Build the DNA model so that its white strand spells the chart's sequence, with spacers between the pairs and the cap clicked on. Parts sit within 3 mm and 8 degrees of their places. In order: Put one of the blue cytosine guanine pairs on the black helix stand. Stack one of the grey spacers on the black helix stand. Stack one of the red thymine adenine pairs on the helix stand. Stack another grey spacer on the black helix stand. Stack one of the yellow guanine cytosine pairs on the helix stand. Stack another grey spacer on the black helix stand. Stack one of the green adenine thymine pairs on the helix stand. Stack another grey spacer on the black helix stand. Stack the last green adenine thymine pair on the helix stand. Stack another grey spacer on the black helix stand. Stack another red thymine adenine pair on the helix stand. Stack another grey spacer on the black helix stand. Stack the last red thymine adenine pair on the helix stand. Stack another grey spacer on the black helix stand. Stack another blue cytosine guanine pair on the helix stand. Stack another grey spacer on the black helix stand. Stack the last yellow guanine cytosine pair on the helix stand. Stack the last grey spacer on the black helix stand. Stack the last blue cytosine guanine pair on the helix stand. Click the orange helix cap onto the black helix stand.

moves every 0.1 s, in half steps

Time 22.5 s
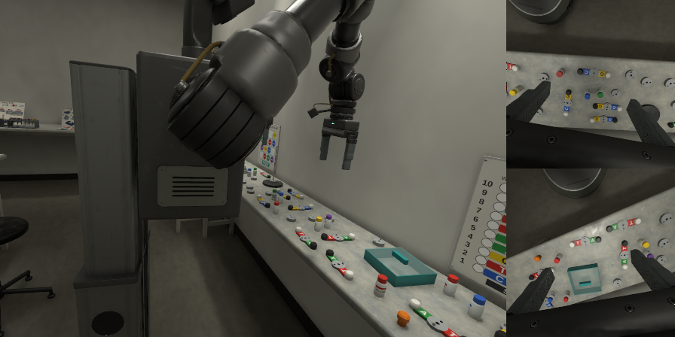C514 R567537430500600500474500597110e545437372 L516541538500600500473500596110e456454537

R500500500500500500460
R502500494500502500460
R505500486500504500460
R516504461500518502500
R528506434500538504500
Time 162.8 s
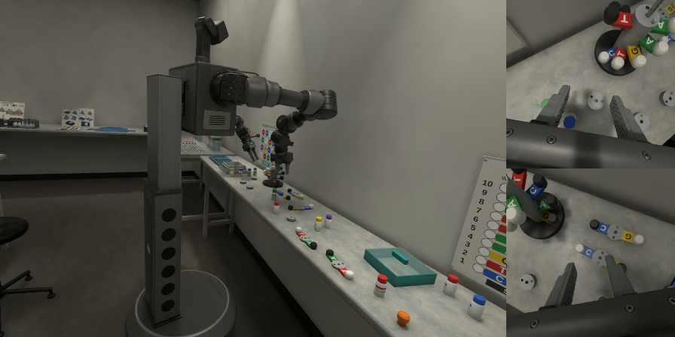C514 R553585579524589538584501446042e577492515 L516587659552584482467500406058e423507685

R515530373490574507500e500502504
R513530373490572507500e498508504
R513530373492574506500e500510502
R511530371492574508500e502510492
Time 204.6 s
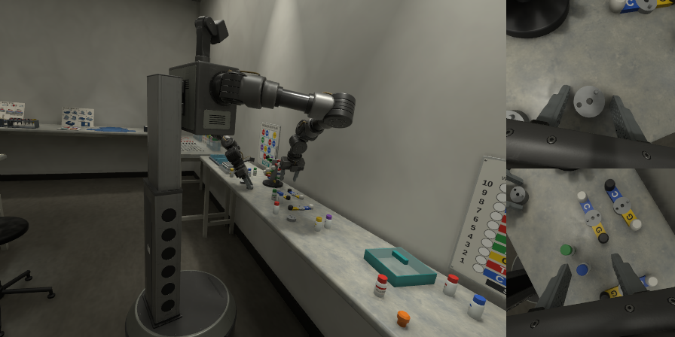C514 R556588556494591540599500514059e580497476 L510616602554584496493499400058e443541665

L500500502
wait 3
L500500500500500500494
hold
hold
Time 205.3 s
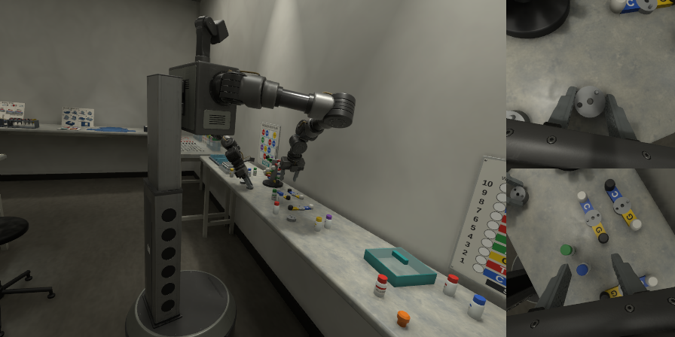C514 R556588556494591540599500514059e580497476 L510616602554584496493499400040e443541665

L500486500
L500468502
L505436510500502500500
L511414519500508500500
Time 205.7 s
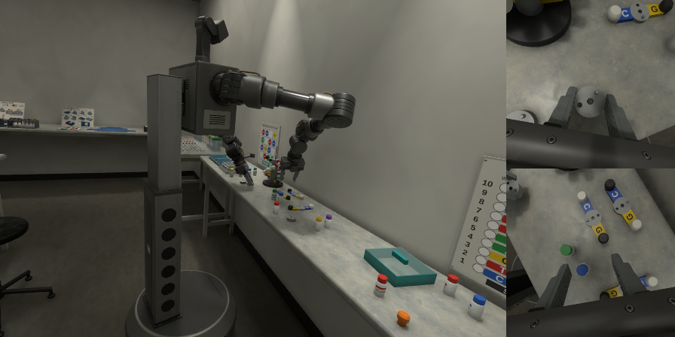C514 R556588556494591540599500514059e580497476 L511609603554584495492499400040e444538666

L522398535502524500500
L529394548502540500500
L533392558500552500500
L536396562500558502500e487386551
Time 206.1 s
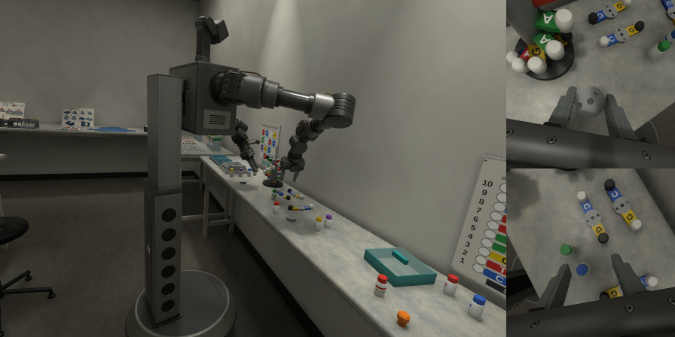C514 R556588556494591540599500514059e580497476 L516589612551584482467500406040e446521675

L537396562500560502500e490390541
L541396560500560500500e498396528
L543394554500562500500e509406516
L543394552500562500500
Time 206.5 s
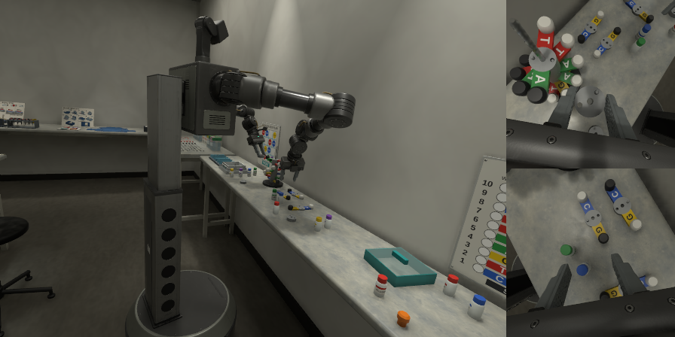C514 R556588556494591540599500514059e580497476 L524569624540584463432500426040e445501681

L547402547500558500500
L549416545500550500500
L548436539500536502500
L544452534500522502500
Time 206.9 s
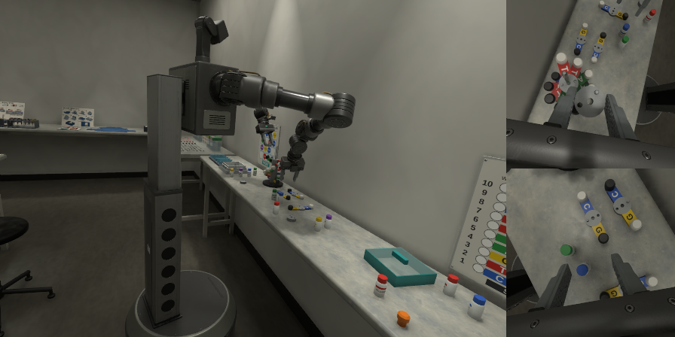C514 R556588556494591540599500514059e580497476 L533554632527584453414500449040e453487679

L533472522
L523484515
L510494507
hold
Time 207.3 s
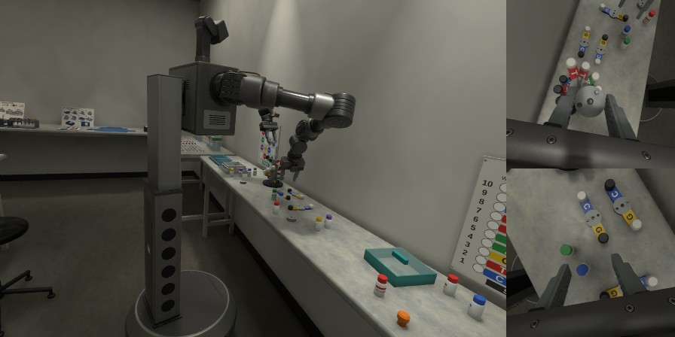C514 R556588556494591540599500514059e580497476 L537551635526584452413500451040e458484677

hold
L500500500
hold
L502500498
L508500496
L516502491
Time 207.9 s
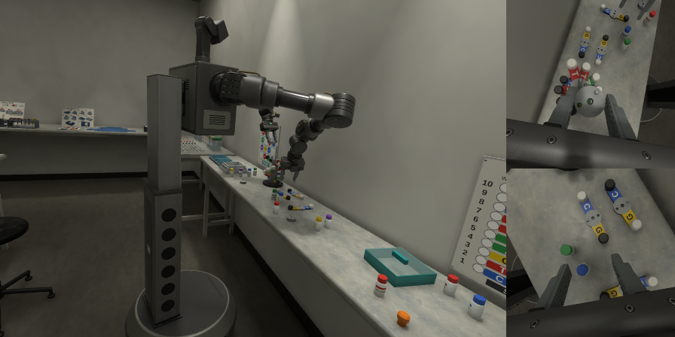C514 R556588556494591540599500514059e580497476 L538551634526584452413500451040e458484676

L523502487500502500500
L527502482
L529502482
L527504484
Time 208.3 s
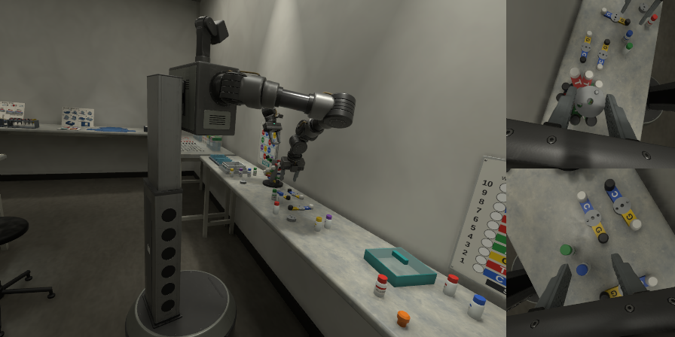C514 R556588556494591540599500514059e580497476 L543552631526584452412499452040e463484673

L519504489
L512506493
L506510496
L502516498
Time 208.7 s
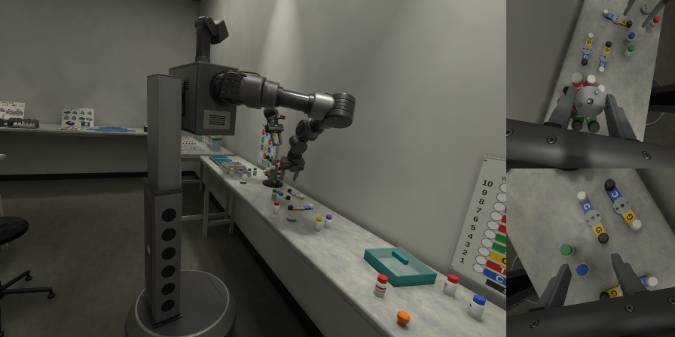C514 R556588556494591540599500514059e580497476 L546553630526584452412500452040e466484671

L500518500
L498516500
hold
hold
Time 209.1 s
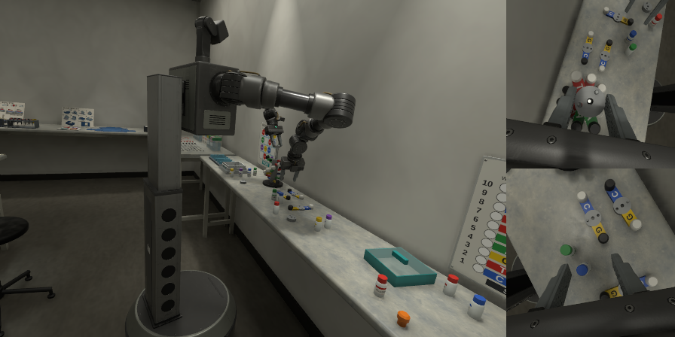C514 R556588556494591540599500514059e580497476 L546556630526584452412500452040e466486671

hold
L500508500
L500520500
L500540500
L500554500
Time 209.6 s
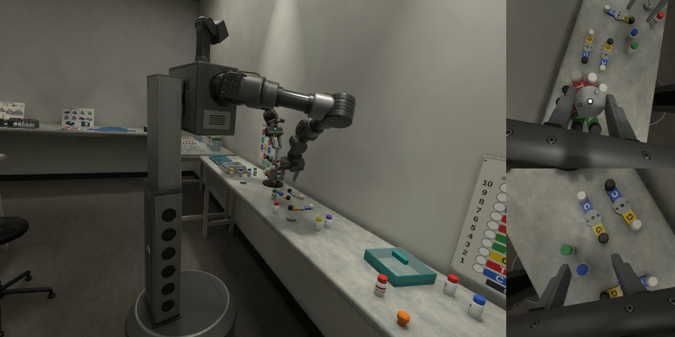C514 R556588556494591540599500514059e580497476 L546560630526584452412500452040e467488671

L500564500
L500566500
L500552502
L500536500502500500500
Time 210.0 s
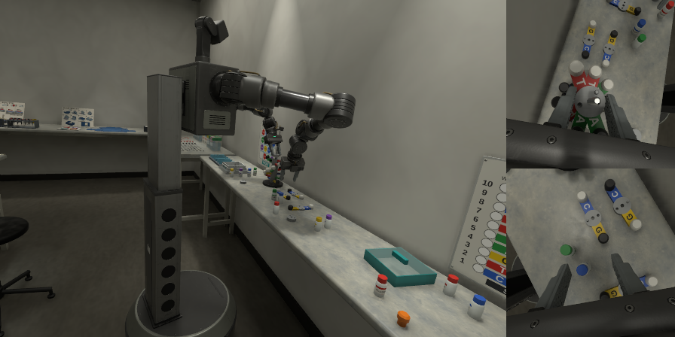C514 R556588556494591540599500514059e580497476 L546571630526584452412499452040e468495670

L500522500
L500516500
L498510500
hold
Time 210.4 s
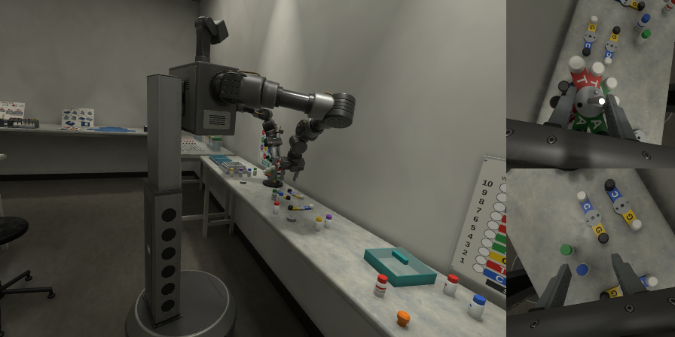C514 R556588556494591540599500514059e580497476 L546575630526584453412500452040e468497669

hold
L500502500500500500514
hold
hold
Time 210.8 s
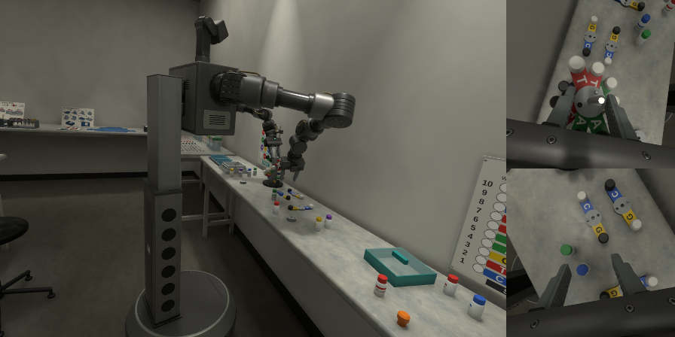C514 R556588556494591540599500514059e580497476 L546575630526584453412500452050e468497669

hold
R500502496 L498494502
R501510486 L494484508
R504524470 L489470517
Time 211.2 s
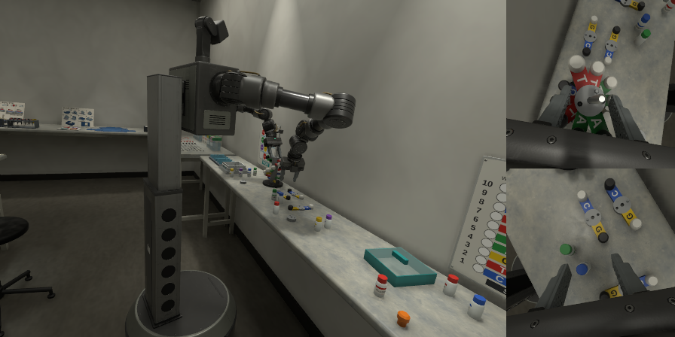C514 R556588556494591540599500514059e580498475 L545574631526584453412500452054e468497670

R509540449e489520453 L481458525
R512552433500500500495e485524439 L466460536
R514562421e480526429 L441476549
R514562421 L421502560500500500503
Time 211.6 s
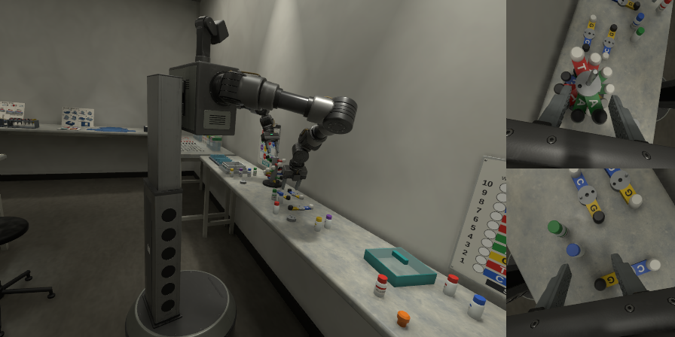C514 R558597544494591540599500514054e578502465 L539567637526584453412500452054e461492675

R510554431500500500495 L411532565
R507540452 L417558563
R506528468500500500495 L427574560
R505516480 L439574551
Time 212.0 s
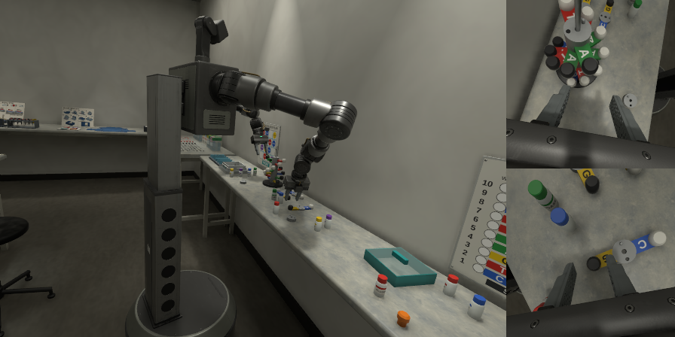C514 R560606534494591540599500514044e574506456 L524576649526584453412500452057e446496681

L448564543
L456548533
L469530522
L483516513
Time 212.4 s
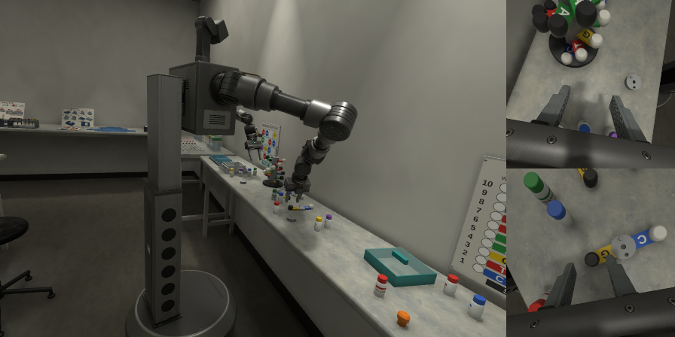C514 R560607532494591540599500514044e574506454 L515586656526584452412500452057e440501683

L492508506
hold
L500500500
hold
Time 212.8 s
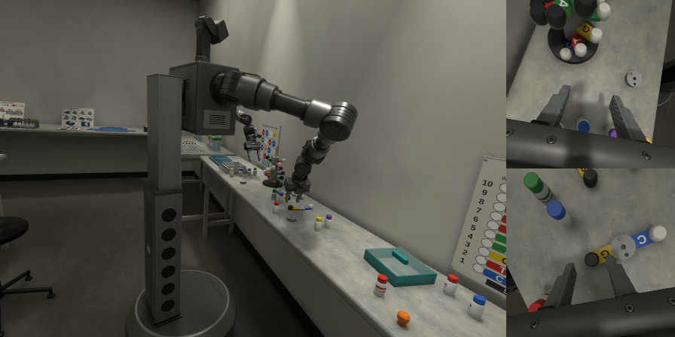C514 R560607532494591540599500514044e574506455 L514587657526584453412500452057e439501683

hold
hold
R500506504
R499514510
R499524512
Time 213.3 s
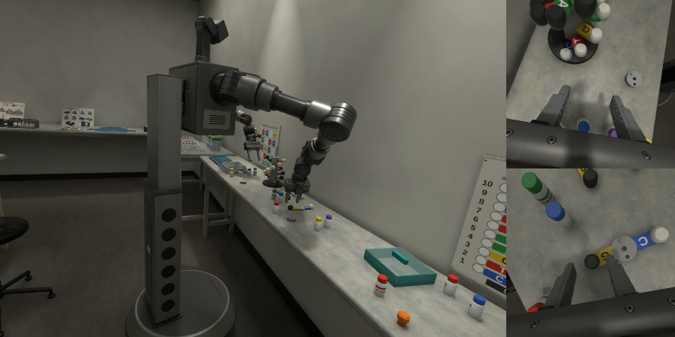C514 R560608534494591540599500514044e574507456 L514587657526584453412500452057e439501683

R499530514
R500530508
R500524506
R500518500
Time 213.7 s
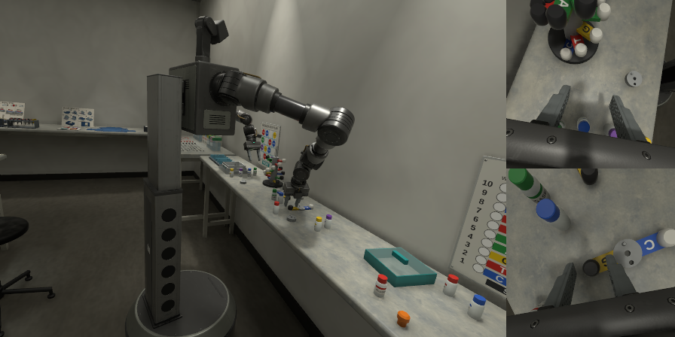C514 R560614535494591540599500514044e574511459 L514587657526584453412500452057e439501683

R500512500500500500476
R498506500
R498502500
hold
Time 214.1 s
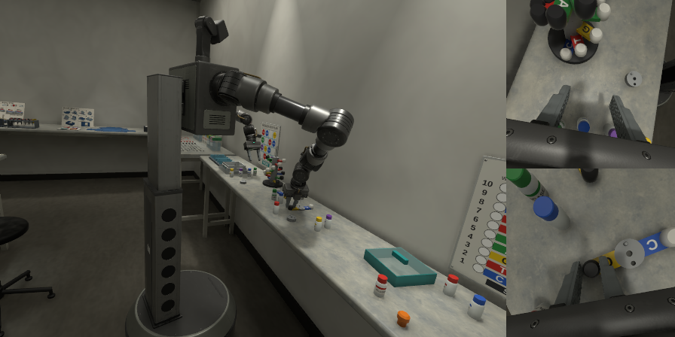C514 R560615535494591540599500514025e574512459 L514587657526584453412500452057e439501683

hold
hold
R500500500500500500494
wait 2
R500488500500500500490
R498472500
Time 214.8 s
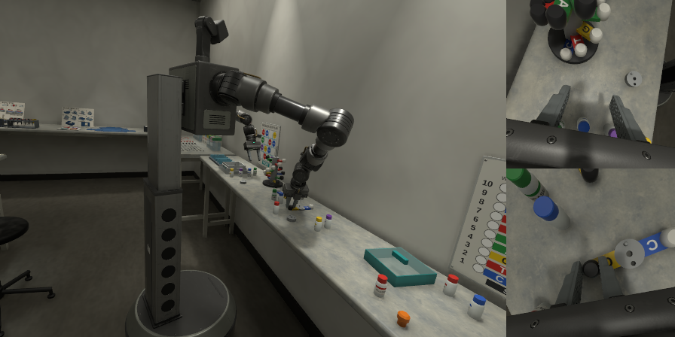C514 R560614535494591540599500514024e574511459 L514587657526584453412500452057e439501683

R497450512
R494434528
R489424555500502500500e520462539
R486422579500506500500e526460569
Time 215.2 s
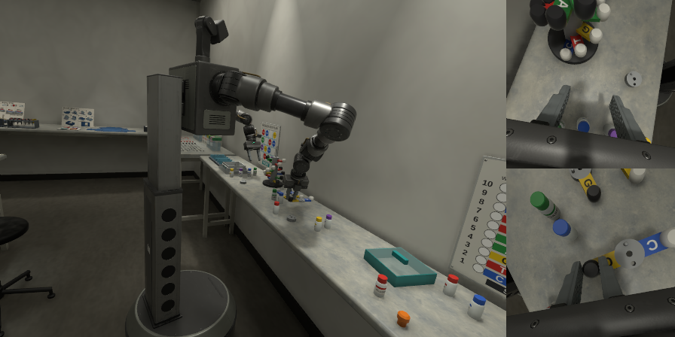C514 R559603540494591540599500513024e576506461 L514587656526584453412500452057e439501683

R481426597500508500500e529460591
R480430603500508500500
R478436603500506498500
R476436606500506498500
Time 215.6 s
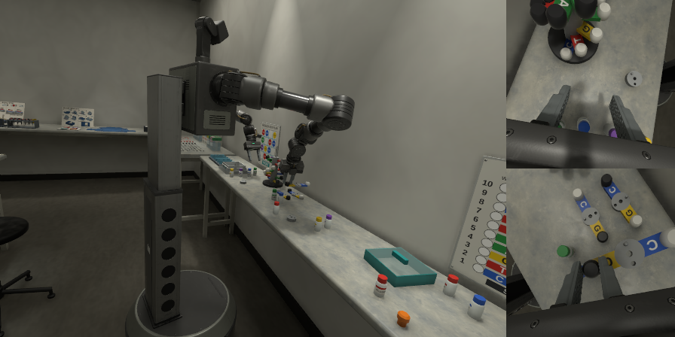C514 R555590559497591540600500508024e581499479 L514587657526584453412500452057e439501683

R474438604500508500500
R472436606500508500500
R472438604500508500500
R470436604500508500500e484450613
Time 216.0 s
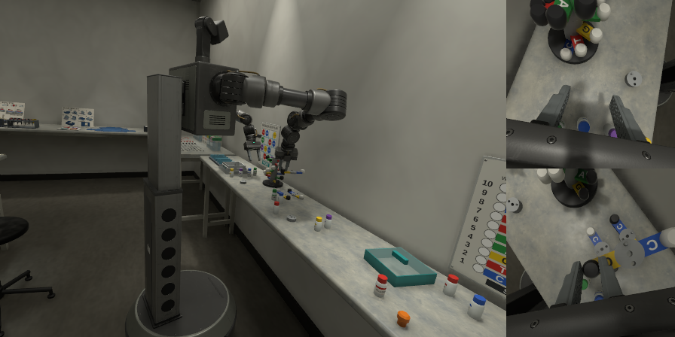C514 R550578579499592540600500504024e580492501 L514587657526584453412500452057e439501683

R468434602500508500500e476448611
R465434600500508498500e468446608
R463434598502508500500e464452600
R461434598502508500500
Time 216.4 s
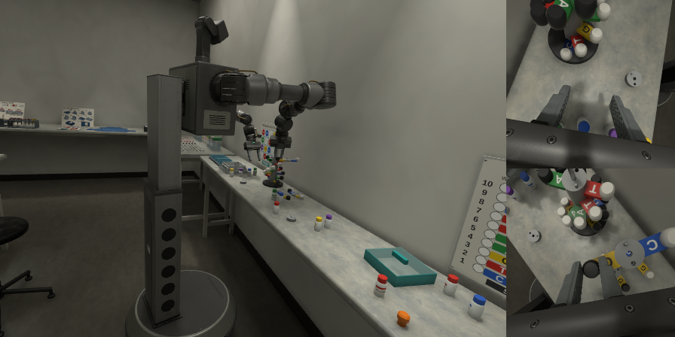C514 R544566598501592540600500498024e575482522 L514587657526584453412500452057e439501683

R461436598502508500500
R460440600500508500500 L500500498
R459450598500506500500
R463460592500504498500
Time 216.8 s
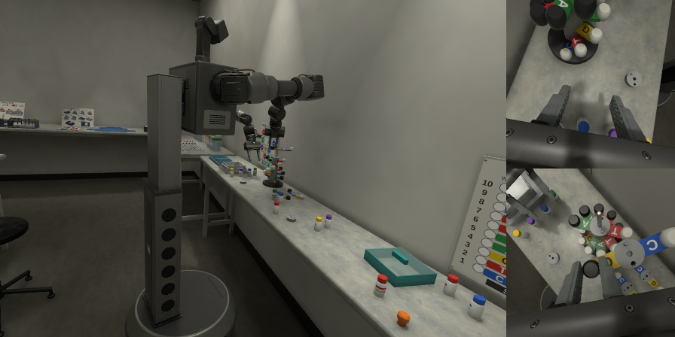C514 R536555617503592540600500493024e565474539 L514587656526584453412500452057e439501683

R470472578
R477480561502502500500
R486490543
R491494527
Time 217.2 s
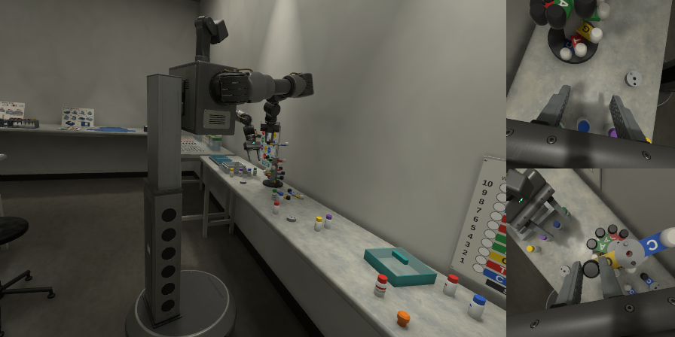C514 R531550630503591540600500492024e557473549 L514587657526584453412500452057e439501683

R497498512
R498498504
hold
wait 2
R500502498
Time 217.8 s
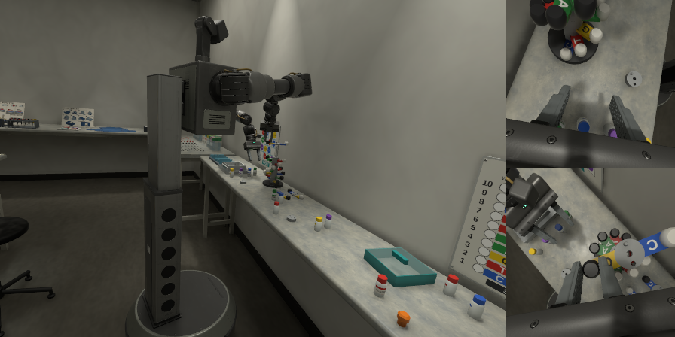C514 R531550632503591541600500492024e556473550 L514587656526584453412500452057e439501683

R502506498
R502510500
R500512500
R500510500
